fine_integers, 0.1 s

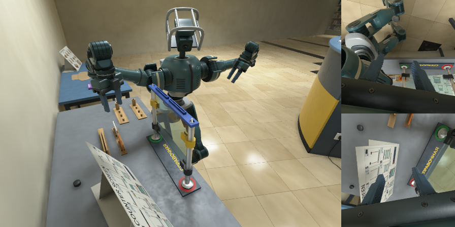R 356 -504 394, -1 3 -100, -55 84 3, 56. L 237 243 339, -16 -40 -90, 94 -35 -1, 56. Base. Camera 996 -573 721, -76 39 -52, 45 89 0
35646,-50449,39377,8990,-30085,-530,5642,23712,24271,33869,23373,16286,-5337,5618,0,0,0

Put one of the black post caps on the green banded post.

35199,-55346,37111,10688,-29503,-364,5642,23721,24263,33870,23380,16289,-5330,5618,-8,13,0
